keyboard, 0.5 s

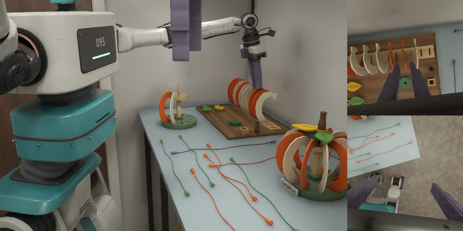R 24 55 546, 0 100 0, -21 0 -98, 128. L 338 284 1284, 19 98 3, 23 -2 -97, 24. Base. Camera 459, -1 30 95, 100 2 0

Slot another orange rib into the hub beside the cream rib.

L> d6 f10 e1
